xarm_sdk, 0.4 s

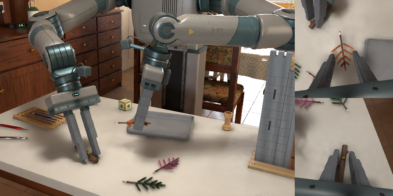R 767 100 18, 19 46 -87, 92 -39 0, 26. L 646 179 76, 10 -21 -97, -91 -42 -1, 46. Camera 1369 553 443, -84 -41 -35, -44 90 2
right.set_servo_cartesian([766.9, 99.6, 17.7, -179.9, -29.8, 67.0])
right.set_gripper_position(174)
left.set_servo_cartesian([646.4, 178.9, 75.6, -179.5, -13.3, -65.2])
left.set_gripper_position(304)

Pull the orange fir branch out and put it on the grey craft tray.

right.set_servo_cartesian([766.7, 98.8, 20.3, -179.9, -29.8, 66.9])
left.set_servo_cartesian([543.2, 190.4, 75.7, -179.8, -11.0, -63.9])
left.set_gripper_position(228)
